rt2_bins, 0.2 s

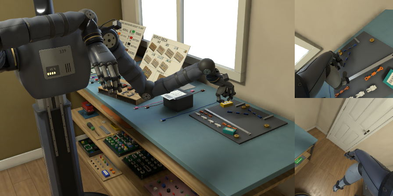R 435 73 1168, 0 0 -100, 100 0 0, 96, tips 15 -12 123, 21 106 124, 4 106 125, -13 107 122, -28 104 102. L 337 690 898, 0 1 -100, -2 -100 0, 8, tips 17 -30 107, 18 -64 108, 6 -44 74, -10 -40 66, -22 -39 59. Base. Camera 1358 -330 1544, -79 46 -40, 52 85 -5

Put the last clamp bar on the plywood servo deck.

0 128 128 128 128 128 128 0 128 128 128 128 128 128 128 128 128 128 128 128 128 128 128 139 122 102 128 128 126 232 128 128 128 128 128 128 128 128 128 128 128 128 128 128 128 128 128 128
